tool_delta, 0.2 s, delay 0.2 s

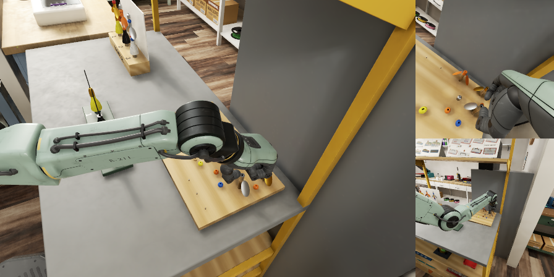R 114 496 369, 5 100 3, 88 -6 47, 9, tips 22 36 128, 24 77 131, 8 52 89, -13 48 79. Base. Camera 570, 4 72 70, 100 -6 0

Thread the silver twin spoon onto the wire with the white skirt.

R500499522500500500499t500501500i500498500m500500500r500500500 B500500500
